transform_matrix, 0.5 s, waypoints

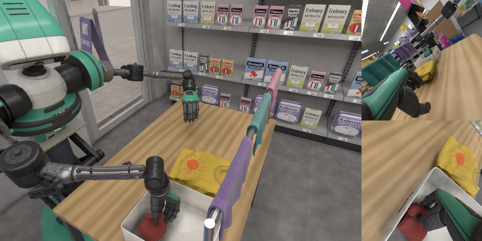R 644 -101 33, 0 -46 -89, 1 89 -46, 6, tips 15 38 123, 21 59 125, 4 60 125, -12 55 122, -28 57 109. L 524 352 117, 19 -37 -91, -43 80 -42, 46, tips 15 -16 124, 21 -77 126, 4 -77 125, -13 -77 122, -28 -80 110. Base. Camera 904 -418 666, -40 74 -55, 89 46 -2
right matrix: -1.000 0.008 0.004 0.644 0.005 0.889 -0.457 -0.101 -0.007 -0.457 -0.889 0.033; gripper: 0.006; thumb: 0.015 0.038 0.123; index: 0.021 0.059 0.125; middle: 0.004 0.060 0.125; ring: -0.012 0.055 0.122; little: -0.028 0.057 0.109
left matrix: -0.882 -0.432 0.188 0.524 -0.471 0.800 -0.373 0.352 0.010 -0.418 -0.909 0.117; gripper: 0.046; thumb: 0.015 -0.016 0.124; index: 0.021 -0.077 0.126; middle: 0.004 -0.077 0.125; ring: -0.013 -0.077 0.122; little: -0.028 -0.080 0.110
base: 0.000 0.000 0.000

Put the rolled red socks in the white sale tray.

right matrix: -1.000 0.006 0.002 0.643 0.005 0.895 -0.447 -0.099 -0.004 -0.447 -0.895 0.029; gripper: 0.000; thumb: 0.016 0.039 0.122; index: 0.021 0.057 0.124; middle: 0.004 0.061 0.125; ring: -0.012 0.059 0.122; little: -0.028 0.061 0.109
left gripper: 0.045; thumb: 0.015 -0.017 0.124; ring: -0.013 -0.078 0.122
